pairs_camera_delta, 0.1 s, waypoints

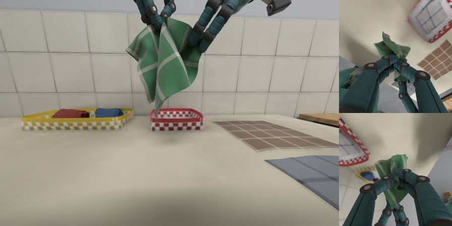R 59 -135 218, -60 77 20, -13 15 -98, 0, tips 0 -5 145, 12 4 146, -12 5 147. L -26 -191 238, 3 98 19, 75 -15 65, 0, tips 0 6 146, 12 -2 147, -12 -4 148. Base. Head -3 12. Camera 934, 0 -98 -21

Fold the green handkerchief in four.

R: position x=+25 y=-12 z=-18 rotation rx=+0.0 ry=+0.7 rz=-9.8 thumb thumb_x=+0 thumb_y=+13 thumb_z=-6 index index_x=+0 index_y=-9 index_z=-4 middle middle_x=+0 middle_y=-10 middle_z=-5 | L: position x=+10 y=+10 z=-23 rotation rx=-0.8 ry=-16.7 rz=-4.4 thumb thumb_x=+0 thumb_y=-15 thumb_z=-8 index index_x=+0 index_y=+12 index_z=-6 middle middle_x=+0 middle_y=+15 middle_z=-7 | base forward=+0 left=+0 turn_left=+0.0 | head pan=+0.1 tilt=+0.2
